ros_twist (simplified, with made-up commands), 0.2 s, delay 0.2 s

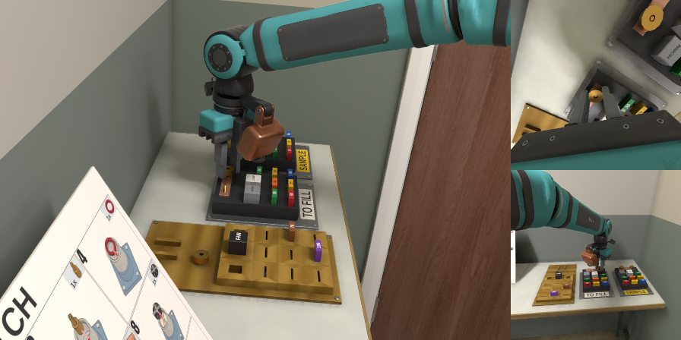R 481 -448 50, 0 1 -100, -89 -46 0, 24. Camera 710 424 521, -27 -84 -46, -96 27 7

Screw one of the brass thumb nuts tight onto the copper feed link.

twist: {linear: {x: 0.001, y: 0.002, z: 0.000}, angular: {x: 0.00, y: 0.00, z: -2.04}}
gripper: {position: 0.019}
